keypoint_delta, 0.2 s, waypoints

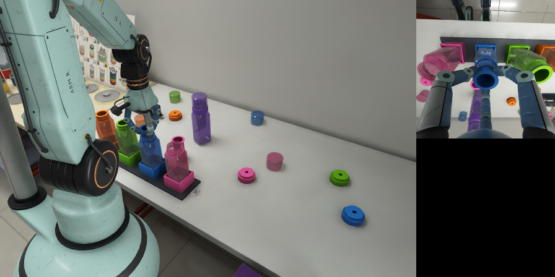R -208 501 738, -1 100 1, -43 -1 90, 31, tips 0 -23 146, 20 12 145, -21 12 146. Base. Camera 671, -3 59 81, 100 5 0

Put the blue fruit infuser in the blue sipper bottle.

R500503500503500494497500506t500496500i504502501m496502500
